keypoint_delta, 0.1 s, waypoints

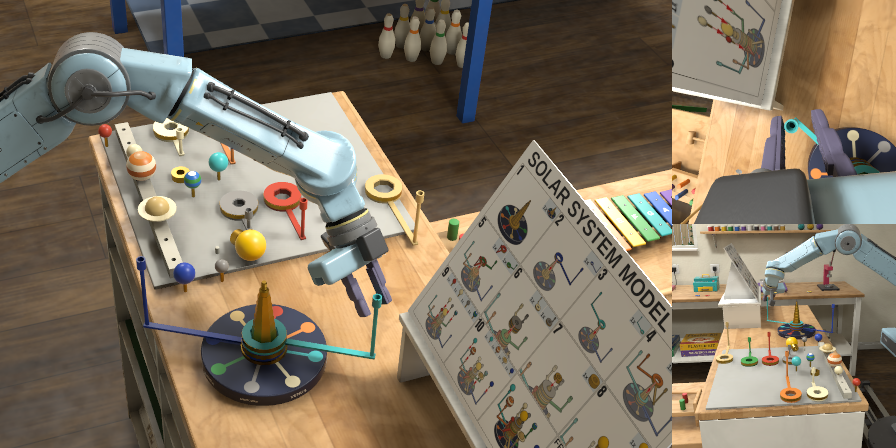R 105 1080 1092, 42 77 -48, -75 0 -66, 28. Base. Camera 1236, 3 66 75, 100 -4 0

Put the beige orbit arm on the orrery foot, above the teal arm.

R502482505501500500501501500 B500500500
